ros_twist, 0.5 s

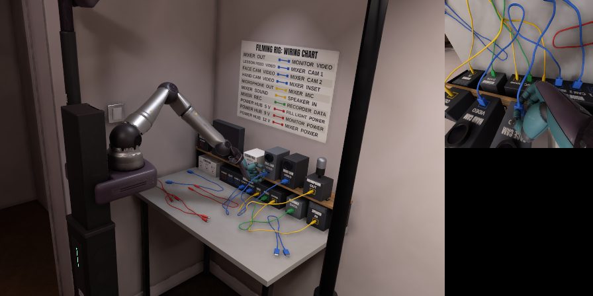R 668 -200 163, 75 -67 -2, -4 0 -100, 0, tips 20 35 107, 19 56 109, 6 44 64, -10 41 57, -20 38 54. Base. Camera -594 -1186 858, 66 67 -34, 72 -69 5

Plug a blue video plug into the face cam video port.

twist: {linear: {x: 0.017, y: 0.000, z: -0.002}, angular: {x: 0.00, y: 0.00, z: 0.00}}
gripper: {position: 0.000}
thumb: {thumb_x: 0.000, thumb_y: 0.000, thumb_z: 0.000}
index: {index_x: 0.000, index_y: 0.000, index_z: 0.000}
middle: {middle_x: 0.000, middle_y: 0.000, middle_z: 0.000}
ring: {ring_x: 0.000, ring_y: 0.000, ring_z: 0.000}
little: {little_x: 0.000, little_y: 0.000, little_z: 0.000}
cmd_vel: {linear: {x: 0.000, y: 0.000}, angular: {z: 0.000}}
